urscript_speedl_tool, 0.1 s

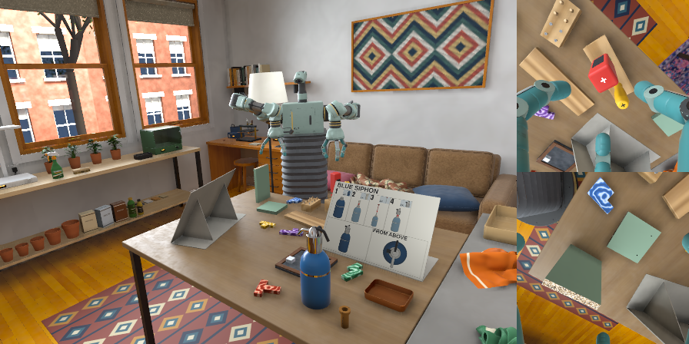R 81 395 1900, 0 100 0, -56 0 -83, 142, tips 0 -90 142, 78 45 141, -78 45 141. L 370 391 1685, 0 100 0, 88 0 48, 74, tips 0 45 146, 39 -23 146, -39 -22 146. Base. Camera 705, -2 26 97, 100 7 0

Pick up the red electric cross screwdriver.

speedl(in_tool([0.000, 0.000, 0.000, 0.00, 0.00, 0.00]), a=5) # right
rq_move(0) # right
set_thumb([0.000, 0.000, 0.000]) # right
set_index([0.000, 0.000, 0.000]) # right
set_middle([0.000, 0.000, 0.000]) # right
speedl(in_tool([0.000, 0.000, 0.000, 0.00, 0.00, 0.00]), a=5) # left
rq_move(121) # left
set_thumb([0.000, 0.000, 0.000]) # left
set_index([0.000, 0.000, 0.000]) # left
set_middle([0.000, 0.000, 0.000]) # left
set_base([0.000, 0.000, 0.00])
